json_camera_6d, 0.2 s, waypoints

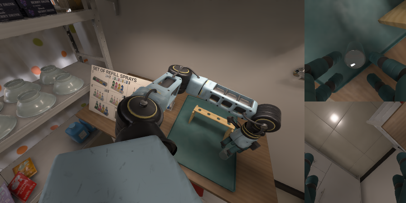R 512 290 59, 0 71 70, -22 -69 69, 112, tips 19 -66 131, 19 66 131, -19 66 131, -19 -66 131. L 353 208 515, 0 71 70, 96 -20 20, 36, tips 18 26 131, 19 -26 131, -19 -26 131, -19 26 131. Base. Head 77 45. Camera 603, 0 -71 -70
{"right": {"position": [0.512, 0.290, 0.059], "rotation": [-0.976, 0.153, -0.153, -0.216, -0.686, 0.695], "gripper": 0.112, "thumb": [0.019, -0.066, 0.131], "index": [0.019, 0.066, 0.131], "middle": [-0.019, 0.066, 0.131], "ring": [-0.019, -0.066, 0.131]}, "left": {"position": [0.353, 0.208, 0.515], "rotation": [-0.283, -0.671, 0.685, 0.959, -0.202, 0.199], "gripper": 0.036, "thumb": [0.018, 0.026, 0.131], "index": [0.019, -0.026, 0.131], "middle": [-0.019, -0.026, 0.131], "ring": [-0.019, 0.026, 0.131]}, "base": [0.000, 0.000, 0.000], "head": [1.352, 0.780]}

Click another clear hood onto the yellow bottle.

{"right": {"position": [0.513, 0.290, 0.060], "rotation": [-0.976, 0.154, -0.153, -0.216, -0.686, 0.694], "gripper": 0.112, "thumb": [0.019, -0.066, 0.131], "index": [0.019, 0.066, 0.131], "middle": [-0.019, 0.066, 0.131], "ring": [-0.019, -0.066, 0.131]}, "left": {"position": [0.352, 0.218, 0.526], "rotation": [-0.283, -0.672, 0.685, 0.959, -0.202, 0.199], "gripper": 0.036, "thumb": [0.018, 0.026, 0.131], "index": [0.019, -0.026, 0.131], "middle": [-0.019, -0.026, 0.131], "ring": [-0.019, 0.027, 0.131]}, "base": [0.000, 0.000, 0.000], "head": [1.353, 0.780]}
